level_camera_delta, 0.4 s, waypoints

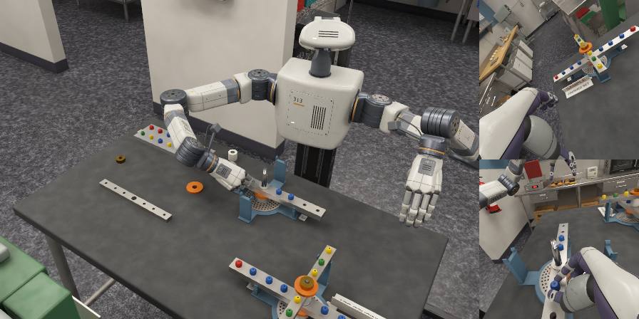R 43 900 1065, 52 70 49, 69 -1 -72, 6, tips 17 32 125, 16 60 126, 7 45 64, -10 42 57, -22 41 52. L 441 758 797, 0 100 0, 41 0 91, 96, tips 15 12 123, 21 -106 124, 4 -106 125, -13 -107 122, -28 -104 102. Base. Camera 971, 1 61 79, 100 -2 0

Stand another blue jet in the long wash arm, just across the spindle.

R494476505500500500513t499490499i499512499m500500502r500499504l501499501 L499501500 B500499500
